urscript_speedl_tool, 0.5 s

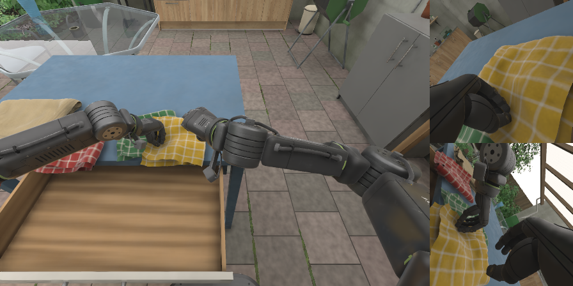R -51 363 342, -12 84 54, -76 -42 49, 26, tips 13 20 105, 17 58 106, 3 59 105, -11 59 102, -23 60 91. L -180 463 389, 2 100 3, -50 3 -86, 0, tips 13 -34 104, 18 -47 105, 3 -47 105, -11 -42 102, -23 -43 91. Base. Head 0 50. Camera 1270, 0 77 64, 100 0 0

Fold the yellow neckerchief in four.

speedl(in_tool([0.000, 0.000, 0.000, 0.00, 0.00, 0.00]), a=5) # right
rq_move(174) # right
set_thumb([0.000, 0.000, 0.000]) # right
set_index([0.000, 0.000, 0.000]) # right
set_middle([0.000, 0.000, 0.000]) # right
set_ring([0.000, 0.000, 0.000]) # right
set_little([0.000, 0.000, 0.000]) # right
speedl(in_tool([0.029, 0.019, -0.001, 0.00, 0.00, 0.00]), a=5) # left
rq_move(246) # left
set_thumb([0.000, 0.000, 0.000]) # left
set_index([0.000, 0.000, 0.000]) # left
set_middle([0.000, 0.000, 0.000]) # left
set_ring([0.000, 0.000, 0.000]) # left
set_little([0.000, 0.000, 0.000]) # left
set_base([0.000, 0.000, 0.000])
set_head([0.00, 0.00])
